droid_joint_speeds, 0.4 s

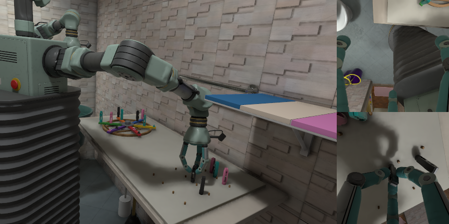R joints 70 118 -98 91 -115 83 -47, 69 -732 904, -16 -10 -98, -99 6 16, 15, tips 0 -14 146, 13 7 147, -16 9 146. L joints 107 20 -68 120 -110 132 -32, 326 53 1166, 0 0 -100, 0 -100 0, 142, tips 0 82 147, 71 -41 147, -71 -41 147. Torso joints 383. Base. Camera -641 -867 1279, 91 33 -25, 36 -93 10

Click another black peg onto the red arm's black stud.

[-0.07, 0.04, 0.21, 0.16, -0.16, 0.22, 0.09, 0.94, 0.000, 0.012, -0.003, -0.008, -0.006, -0.007, 0.008, -0.003, -0.005, 0.00, 0.00, 0.00, 0.00, 0.00, 0.00, 0.00, 0.00, 0.000, 0.000, 0.000, 0.000, 0.000, 0.000, 0.000, 0.000, 0.000, 0.002, 0.000, 0.000, 0.000]
